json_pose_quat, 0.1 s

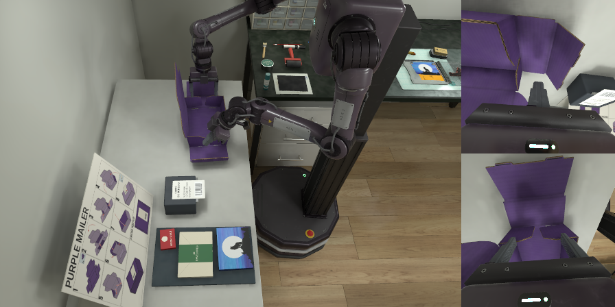R 510 -132 84, -3 15 -99, -99 -17 1, 93. L 473 153 98, 52 8 -85, -16 99 -1, 0. Base. Camera 394 1023 1157, -1 -61 -79, -100 -5 5
{"right": {"position": [0.510, -0.132, 0.084], "rotation": [0.047, -0.762, 0.642, 0.061], "gripper": 0.093}, "left": {"position": [0.473, 0.153, 0.098], "rotation": [0.274, -0.080, 0.958, 0.018], "gripper": 0.000}, "base": [0.000, 0.000, 0.000]}

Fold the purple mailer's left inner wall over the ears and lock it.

{"right": {"position": [0.508, -0.132, 0.076], "rotation": [0.045, -0.762, 0.643, 0.061]}, "left": {"position": [0.466, 0.192, 0.105], "rotation": [0.274, -0.087, 0.958, 0.004], "gripper": 0.040}}
